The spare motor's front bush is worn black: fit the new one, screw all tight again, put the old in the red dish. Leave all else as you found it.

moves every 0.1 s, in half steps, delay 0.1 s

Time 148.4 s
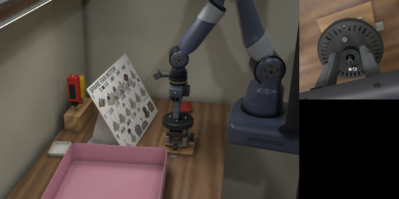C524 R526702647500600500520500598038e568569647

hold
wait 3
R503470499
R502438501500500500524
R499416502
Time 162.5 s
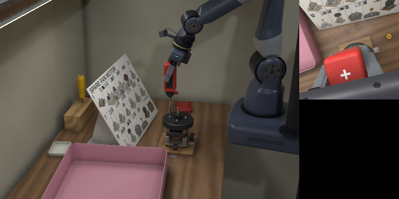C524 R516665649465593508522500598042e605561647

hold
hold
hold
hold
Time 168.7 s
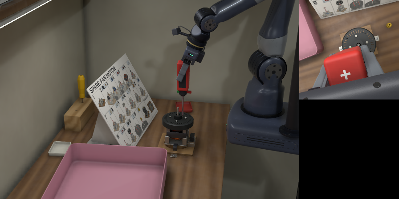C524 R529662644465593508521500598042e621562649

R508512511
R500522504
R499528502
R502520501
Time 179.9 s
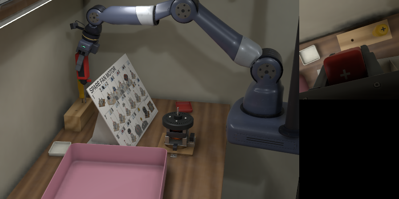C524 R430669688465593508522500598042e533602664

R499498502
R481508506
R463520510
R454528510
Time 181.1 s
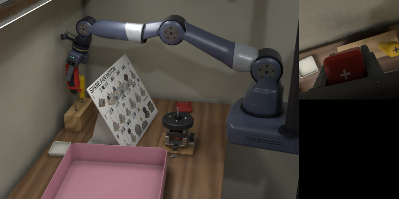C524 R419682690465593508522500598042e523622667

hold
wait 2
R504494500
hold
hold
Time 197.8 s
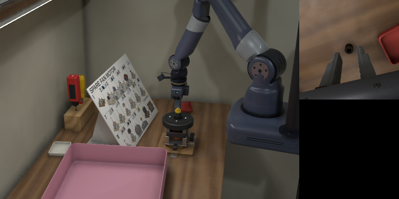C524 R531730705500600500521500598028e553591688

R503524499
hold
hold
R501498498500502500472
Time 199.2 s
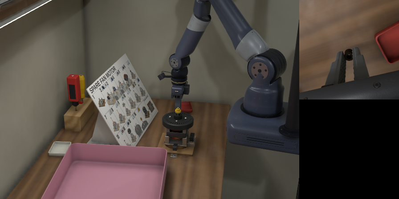C524 R532723708500600500522500597015e559586687

R524478565
R525486572
R527490573
R524494562502500501500
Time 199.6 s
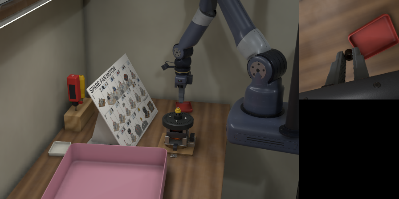C524 R537719724500600499522501597015e565585694

R516496542
R507496522
hold
R501500498
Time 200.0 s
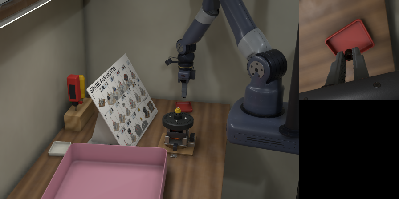C524 R539718730500600500522500597015e567586696

hold
R503504499
R503524499
R503546499
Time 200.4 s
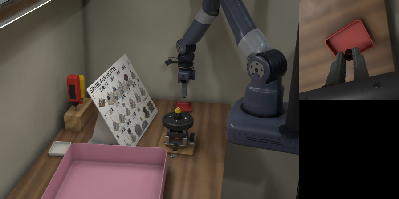C524 R540719730500600500522500597015e566587698

R502556501500498500500
R502550501
R502534501
R501518498
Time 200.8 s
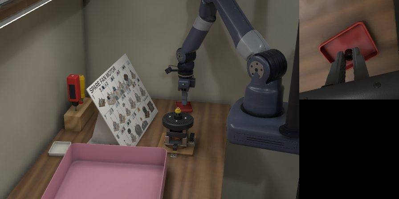C524 R540730730500600500521500598015e562595703

R501506498
R501500498500500500513
hold
hold
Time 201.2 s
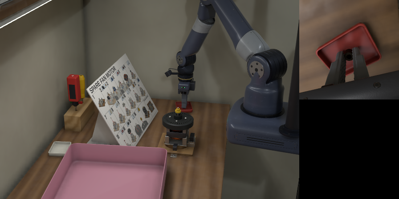C524 R540732730500600500521500598021e562595703

hold
hold
hold
R503472499
R504442497
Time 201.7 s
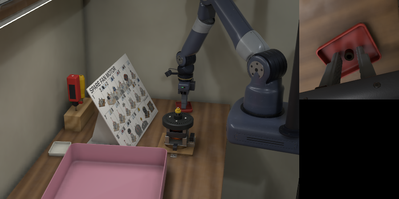C524 R540731730500600500521500598028e563594702

R509420487
R517412477
R522412471
R523422469
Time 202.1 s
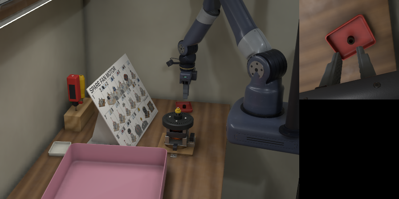C524 R542714727500600500521500598028e571580691

R519438472
R513458480
R507478490
hold
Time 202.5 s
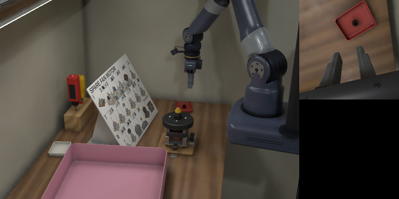C524 R546702722500600500521500598028e577574684

hold
hold
hold
hold
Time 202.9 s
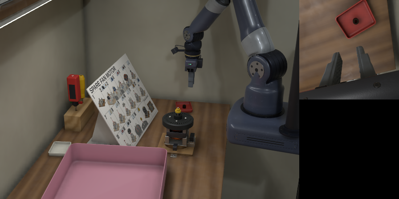C524 R546702722500600500521500598028e577574684

hold
hold
hold
hold
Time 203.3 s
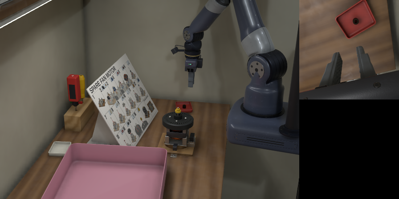C524 R546702722500600500521500598028e577574684

done
